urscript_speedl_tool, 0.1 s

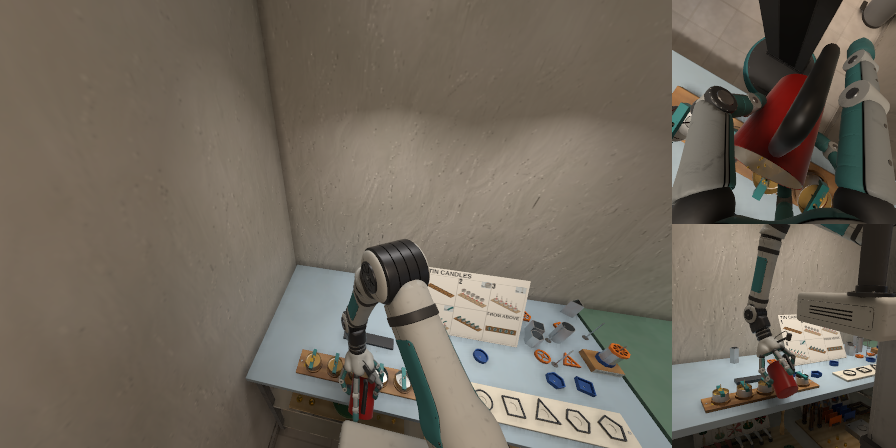R 92 910 284, 13 86 -49, -80 38 46, 76, tips 0 -46 146, 99 -33 140, 26 37 146, -27 39 146, -89 -29 145. Base. Camera 1854, 0 59 81, 100 0 0

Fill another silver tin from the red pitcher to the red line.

speedl(in_tool([-0.069, -0.074, 0.057, 0.00, 0.00, 0.00]), a=5)
rq_move(155)
set_thumb([0.000, 0.000, 0.000])
set_index([0.000, 0.000, 0.000])
set_middle([0.000, 0.000, 0.000])
set_ring([0.000, 0.000, 0.000])
set_little([0.000, 0.000, 0.000])
set_base([0.000, 0.000, 0.00])
